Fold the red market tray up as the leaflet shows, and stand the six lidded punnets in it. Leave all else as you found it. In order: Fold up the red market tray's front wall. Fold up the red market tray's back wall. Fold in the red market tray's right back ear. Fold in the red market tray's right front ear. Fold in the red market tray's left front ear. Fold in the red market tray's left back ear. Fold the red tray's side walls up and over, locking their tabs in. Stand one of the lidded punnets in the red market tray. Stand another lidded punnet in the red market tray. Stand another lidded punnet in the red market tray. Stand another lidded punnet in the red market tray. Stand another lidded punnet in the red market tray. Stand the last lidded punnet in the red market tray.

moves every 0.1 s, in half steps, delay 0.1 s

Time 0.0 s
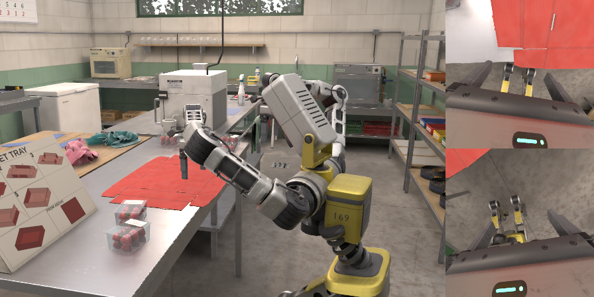C515 R551592637500600501548500588110e616556662 L479615601500600500548500588110e491572530

hold
R500498500 L500498500
R500490500e500490500 L500490500e500490500
R500478500e500478500 L500478500e500478500
R500468500e500466500 L500468500e500468500
R500462500e500460500 L500462500e500462500
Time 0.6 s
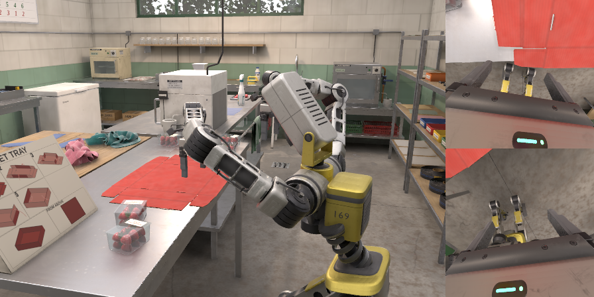C515 R551589637500600501548500588110e616552661 L479612600500600500548500588110e491568530

R500454500e500456498 L500454500e500456500
R500448500e498454498 L500448500e502454502
R500450500e498456498 L500450500e502454502
R500456500e500458500 L500456500e500458500
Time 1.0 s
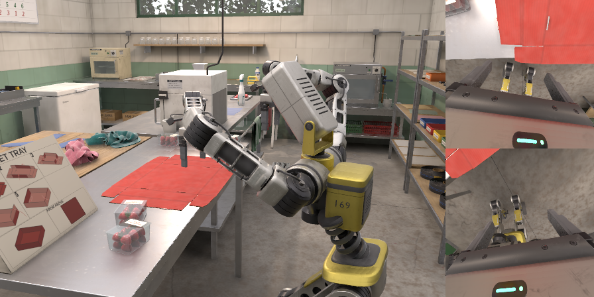C515 R551579637500600501548500588110e616544661 L479603600500600500548500588110e491560530

R500458500e500458500 L500458500e500458500
R500458500e500458500 L500458500e500458500
R500460500e500458500 L500460500e500458500
R500460500e500458500 L500460500e500458500
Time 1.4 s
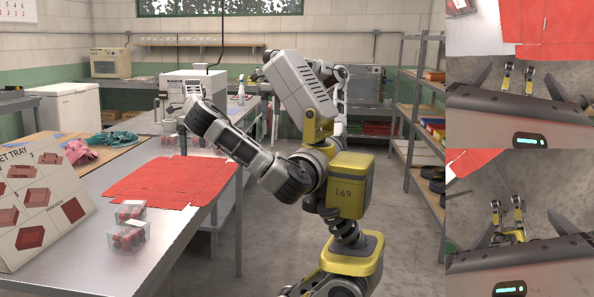C515 R551570637500600501548500588110e616535661 L479593600500600500548500588110e491551530

R500458500e500458500 L500458500e500458500
R500460500e500458500 L500458500e500458500
R500460500e500458500 L500458500e500458500
R500458500e500458500 L500458500e500458500
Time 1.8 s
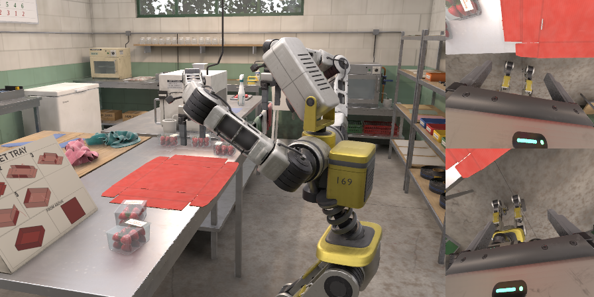C515 R551561637500600501548500588110e616526661 L479584600500600500548500588110e491542530

R500458500e500458500 L500458500e500458500
R500458500e500458500 L500460500e500460500
R500460500e500460500 L500462500e500460500
R500460500e500460500 L500460500e500460500
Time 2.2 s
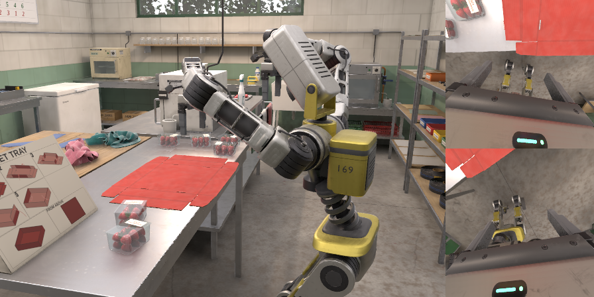C515 R551551637500600501548500588110e616515661 L479574600500600500548500588110e491531530

R500460500e500460502 L500460500e500460500
R500460500e500458500 L500458500e500458500
R500460500e500458500 L500458500e500458500
R500462500e500460502 L500462500e498460500
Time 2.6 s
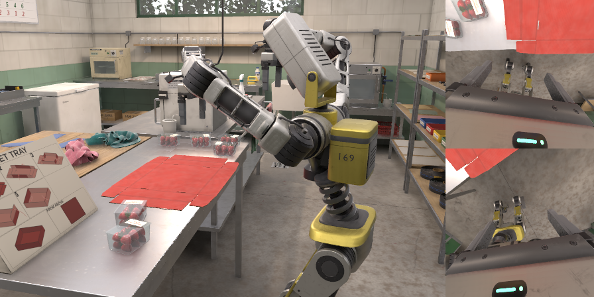C515 R551542637500600501548500588110e616506661 L479565600500600500548500588110e491522530

R500472500e501462504 L500472500e496462499
R500484500e503474504 L500484500e498476498
R500492500 L500494500
hold
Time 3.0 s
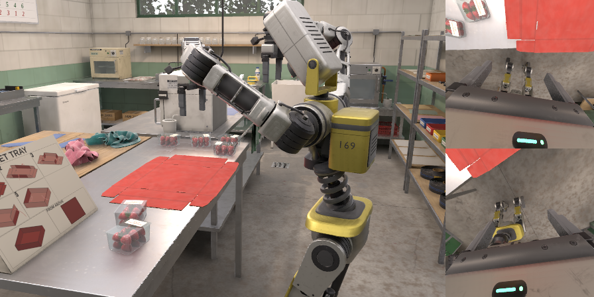C515 R551537637500600501548500588110e616500662 L479560600500600500548500588110e491516530

hold
hold
hold
R500500500 B500500499
B500500492
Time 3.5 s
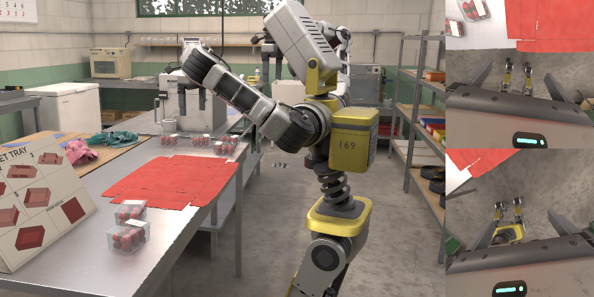C515 R551537637500600501548500588110e616500661 L479560601500600500548500588110e491516530

B500500478
B500500462
R502500502 L503500504 B500500448
B500500438
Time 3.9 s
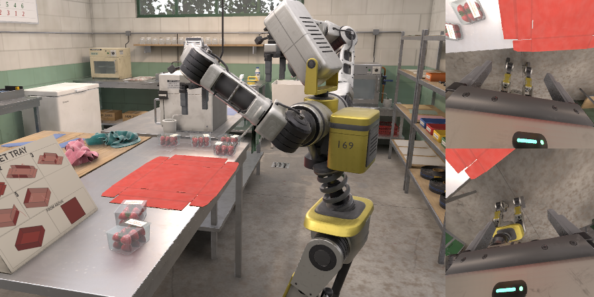C515 R555537639500600501553499585110e622500660 L482560607500600500553500585110e489516536

B500500432
R502498500 B500500429
L500498500 B500500431
B500500436
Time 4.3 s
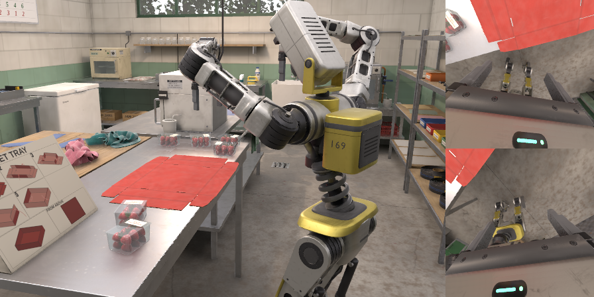C515 R572537645500600501569500573110e641500651 L493560628500600500569500572110e486516557

R500500500 B500500445
B500500457
R498500500 B500500472
L498500498 B500500488
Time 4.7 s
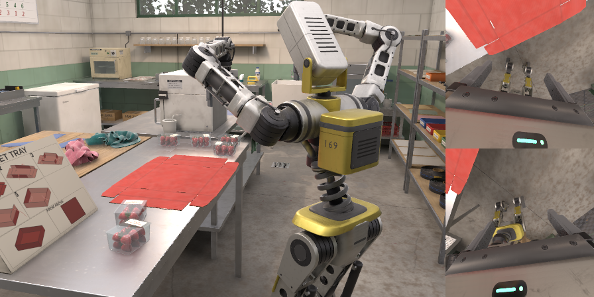C515 R586537647500600501580500560110e656501641 L506560643500600500580500560110e487516574

B506500498
L498500498 B517500501
L496502503 B530500500
R495502507 B542500500
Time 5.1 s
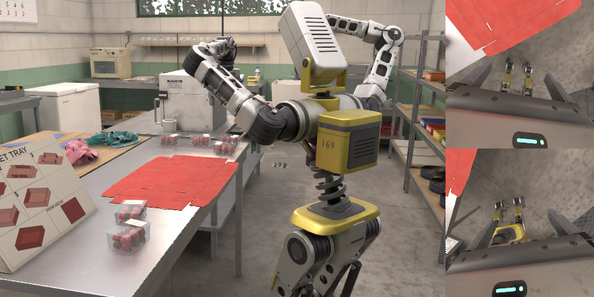C515 R585536650500600501581500558110e654500645 L505560647500600500582500558110e483516581

B552500500
B559500499
B563500499
B564500499
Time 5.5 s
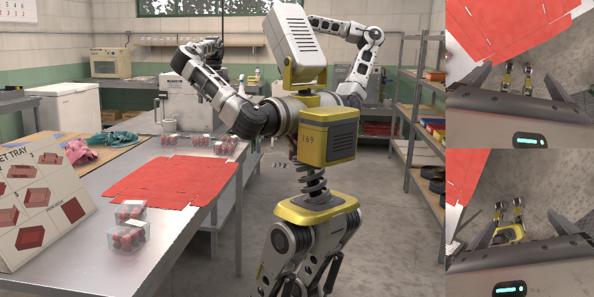C515 R574536666500600501581500558110e643500659 L494560664500600500582500558110e473516596

B562500500
B558500500
B551500500
B541500499
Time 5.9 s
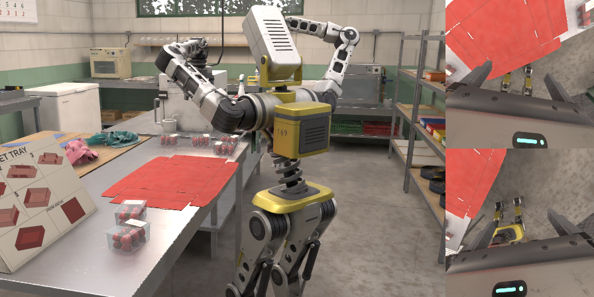C515 R558537688500600501581500558110e628500681 L478560686500600500582500558110e457517618

B529500499
B517500500
B506500502
B501500509
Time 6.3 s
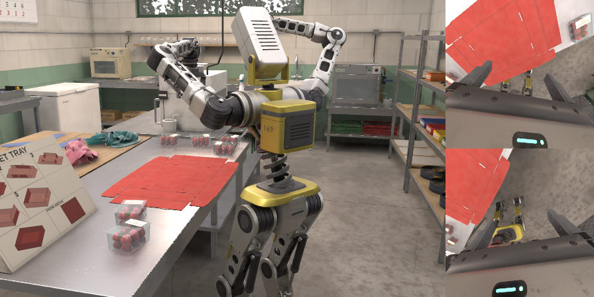C515 R550537700500600500581500558110e619500693 L470560698500600500582500558110e449517630

B501500521
B503500534
L496502501 B506500546
L498500498 B507500556
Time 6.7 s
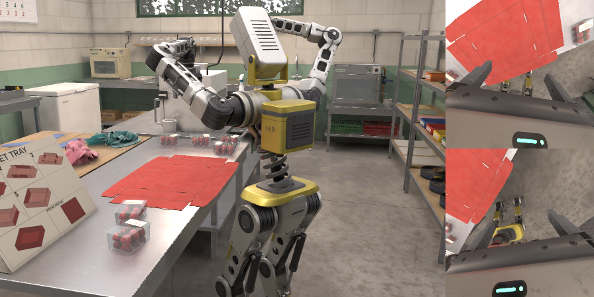C515 R545537700500600501578500563110e615500697 L465560693500600500578500562110e448516624

R498500498 B508500564
R498500498 L500500498 B508501570
B509501574
L498500498 B509501577
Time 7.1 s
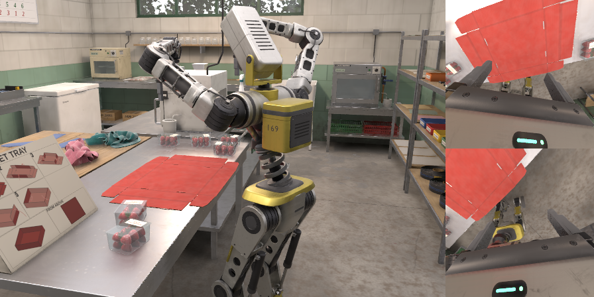C515 R527537700500600501565500576110e596500709 L450560678500600500565500576110e446516607

B509500577
B508500575
B508501570
B507501564
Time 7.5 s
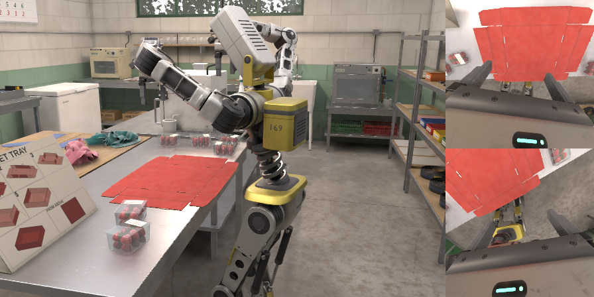C515 R505537695500600501546500589110e571500720 L435560656500600500546500589110e448517586

B506500556
B505500547
B504500535
L500500502 B503500523
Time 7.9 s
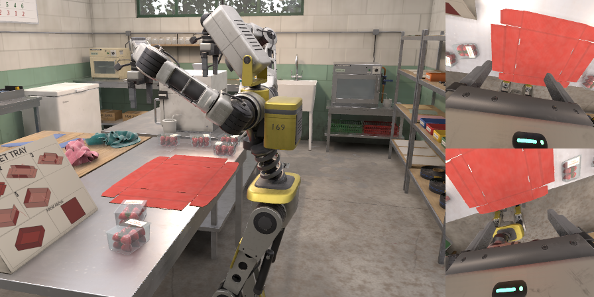C515 R490537687500600501530499596110e550500724 L428560637500600500530500595110e453517570

R502500502 B501500511
L501500504
hold
hold
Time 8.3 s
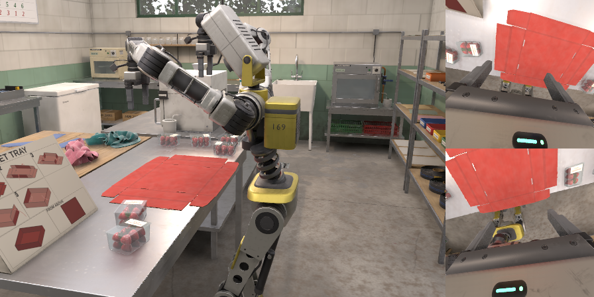C515 R487537685500600501525500597110e545500724 L427560633500600500526500597110e454517567

L500500500
hold
hold
L500500500
R500500500498502500500
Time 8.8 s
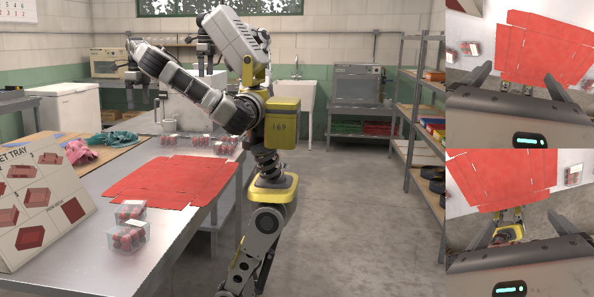C515 R487537685500600501525500597110e545500724 L427560633500600500526500597110e454517567

R500500498494504501500
R501498496488508504500e513506506
R501496494480514505500
R503494492475518506500e526512512
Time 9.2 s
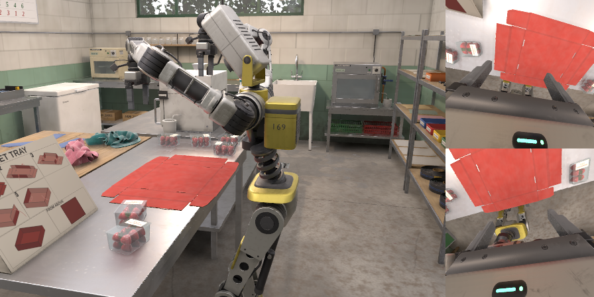C515 R487536685498600494530506595110e547501725 L427560633500600500526500597110e454517567

R501492490469520507500e532514513
R500488488463522507500e535520517
R498482486456526506500e537526519
R496474484450530505500e539530521
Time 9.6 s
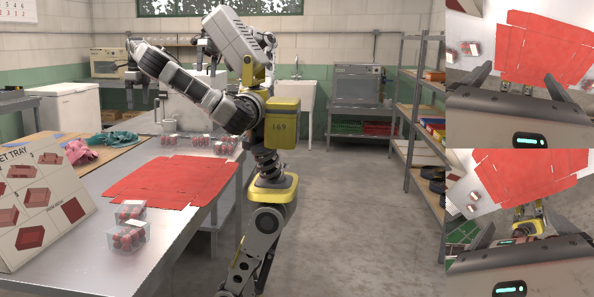C515 R487534682489594466546535582110e555506730 L427560633500600500526500597110e454517567

R494466485444534506500e542536524
R490456487436534505500e543544528
R489444492428534503500e539552529
R486434500421534499500e537558529
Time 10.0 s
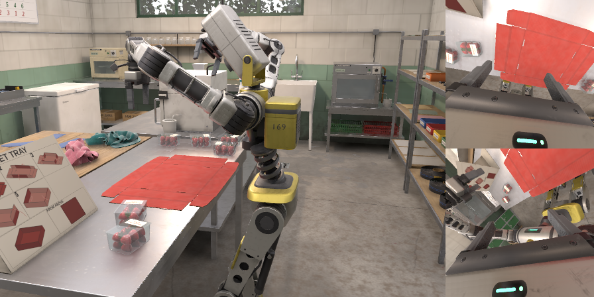C515 R485524679473568432561567543110e564515735 L427560633500600500526500597110e454517567

R485424510417534496500e533566532
R485416522410530491500e525568531
R481412537403526486500e517572530
R477414552398520481500e507580531
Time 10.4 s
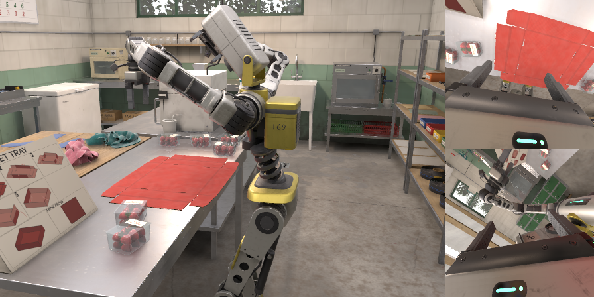C515 R482506684457516411568570479110e570530742 L427560633500600500526500597110e454517567

R473420567395512473500e496582531
R467434576394504465500e484582529
R453452582393498459500
R441472579394488453500e461574524
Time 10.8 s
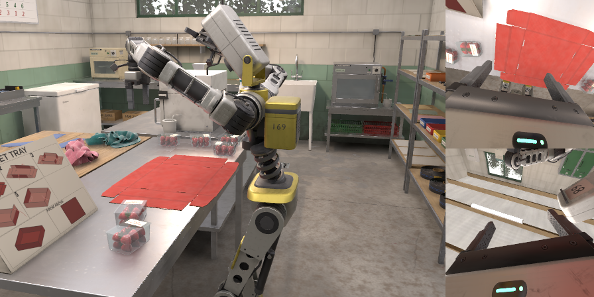C515 R476493697450465421577524441110e568543747 L427560633500600500526500597110e454516567

R425496568397478446500
R410520546402470438500e436562517 Le500500500
R395544515409464430500e429550512
R391560475419456427500e418538508
